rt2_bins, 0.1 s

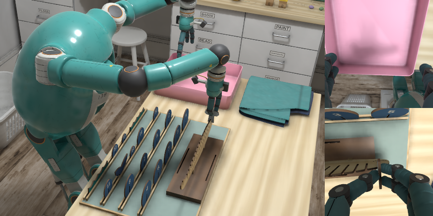R 584 -59 141, -1 8 -100, 0 100 8, 0, tips 0 -6 145, 12 9 146, -12 9 146. L 372 287 189, 1 0 -100, 0 -100 0, 126, tips 0 75 145, 12 -74 147, -12 -74 147. Base. Camera 830 -1384 1062, -25 78 -57, 94 33 4

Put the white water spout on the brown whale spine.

0 128 128 125 128 128 128 255 128 128 128 128 128 128 128 128 128 128 128 128 128 128 128 0 128 128 128 128 128 128 128 128 128 128 128 128
